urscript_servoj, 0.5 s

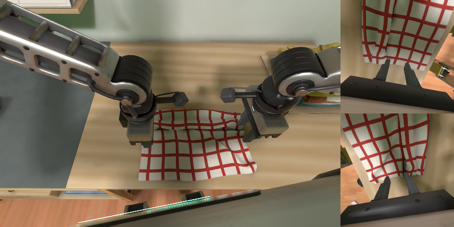R joints 90 72 -113 141 -109 75 -12, 267 -244 854, 0 0 -100, 99 -12 0, 39. L joints 101 12 -119 118 -93 62 6, 299 15 851, 0 0 -100, -99 15 0, 39. Torso joints 396. Base. Head -10 58. Camera 108 -12 1255, 52 -9 -85, -17 -98 0
servoj([1.5676, 1.2591, -1.9781, 2.4557, -1.8955, 1.3140, -0.2128]) # right
rq_move(165) # right
servoj([1.7607, 0.2074, -2.0715, 2.0601, -1.6212, 1.0753, 0.0964]) # left
rq_move(165) # left
set_torso([0.396])
set_base([0.000, 0.000, 0.0000])
set_head([-0.1750, 1.0127])

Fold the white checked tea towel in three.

servoj([1.5460, 1.2601, -1.9909, 2.4624, -1.9303, 1.3051, -0.2028]) # right
rq_move(170) # right
servoj([1.7448, 0.2012, -2.0853, 2.0414, -1.6363, 1.0697, 0.0896]) # left
rq_move(170) # left
